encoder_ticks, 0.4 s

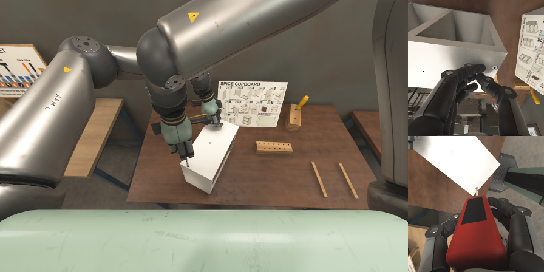R joints 125 -1 -106 115 -59 25 12, 353 75 427, 0 2 -100, -96 -29 0, 36, tips 0 -22 143, 23 28 146, 0 31 147, -23 -14 138. L joints 95 6 -116 70 -51 29 -44, 565 -65 278, -16 -34 -93, 90 -43 0, 0, tips 0 8 144, 23 7 139, 0 -6 147, -23 -2 145. Torso joints 916. Base. Head 0 57. Camera 123 0 849, 54 0 -84, 0 -100 0
3475,2039,844,3362,1380,2329,2183,36,0,-22,143,23,28,146,0,31,147,-23,-14,138,3124,2113,731,2843,1466,2374,1550,0,0,8,144,23,7,139,0,-6,147,-23,-2,145,916,0,0,2048,2049,2700

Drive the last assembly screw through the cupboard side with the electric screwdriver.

3460,2032,830,3356,1384,2313,2179,21,0,14,124,23,4,138,0,3,139,-23,-16,136,3114,2109,725,2825,1468,2386,1543,0,0,6,143,23,-2,146,0,-2,145,-23,-2,146,915,0,0,2048,2049,2700
